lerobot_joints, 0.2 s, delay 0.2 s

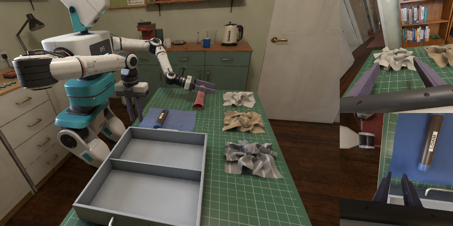R joints 109 57 -109 124 -83 82 -22, 369 -231 77, 0 0 -100, 100 -6 0, 28. L joints 83 28 -115 88 -7 -59 -62, 715 141 72, 97 -2 -23, -1 -100 4, 90. Torso joints 296. Base. Camera 656 -904 508, -17 85 -50, 98 17 -5
{"right_j1.pos": 109.5, "right_j2.pos": 57.4, "right_j3.pos": -109.3, "right_j4.pos": 124.4, "right_j5.pos": -82.8, "right_j6.pos": 82.1, "right_j7.pos": -21.6, "right_grip.pos": 22, "left_j1.pos": 82.8, "left_j2.pos": 28.2, "left_j3.pos": -114.9, "left_j4.pos": 88.5, "left_j5.pos": -7.1, "left_j6.pos": -59.3, "left_j7.pos": -62.3, "left_grip.pos": 70, "t1.pos": 296.1, "forward.pos": 0.0, "left.pos": 0.0, "turn_left.pos": 0.0}

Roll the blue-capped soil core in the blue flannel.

{"right_j1.pos": 109.3, "right_j2.pos": 57.4, "right_j3.pos": -109.4, "right_j4.pos": 124.5, "right_j5.pos": -83.1, "right_j6.pos": 81.9, "right_j7.pos": -21.6, "right_grip.pos": 22, "left_j1.pos": 85.4, "left_j2.pos": 26.3, "left_j3.pos": -108.2, "left_j4.pos": 97.2, "left_j5.pos": 12.4, "left_j6.pos": -73.7, "left_j7.pos": -64.7, "left_grip.pos": 62, "t1.pos": 294.6, "forward.pos": 0.0, "left.pos": 0.0, "turn_left.pos": 0.0}
